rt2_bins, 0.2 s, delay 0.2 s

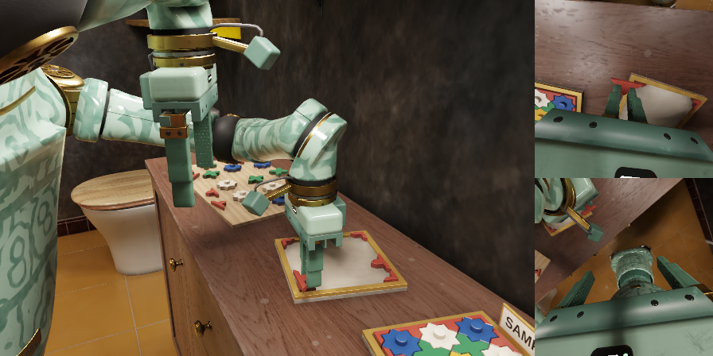R 412 3 1000, 0 0 -100, 0 -100 0, 110. L 549 85 813, 0 0 -100, -27 96 0, 13. Base. Camera 515 -450 1169, -5 93 -36, 100 4 -3

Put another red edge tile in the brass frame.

0 128 128 128 128 128 128 0 127 143 123 129 127 122 254 128 128 128
